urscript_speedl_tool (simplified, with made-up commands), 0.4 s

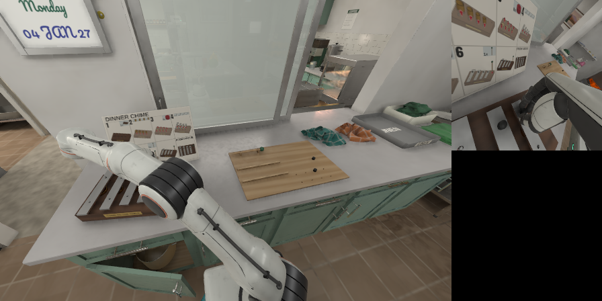R -364 542 479, 6 100 -3, 78 -3 62, 11, tips 20 49 177, 34 81 179, 9 82 178, -14 61 79, -31 60 72. Base. Camera 1563, 0 64 77, 100 0 0

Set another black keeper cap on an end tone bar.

speedl(in_tool([0.000, 0.000, 0.000, 0.00, 0.00, 0.00]), a=5)
rq_move(210)
set_thumb([0.001, -0.012, 0.000])
set_index([0.000, 0.019, 0.000])
set_middle([0.000, 0.015, 0.000])
set_ring([0.001, -0.008, 0.022])
set_little([0.000, -0.006, 0.019])
set_base([0.000, 0.000, 0.000])
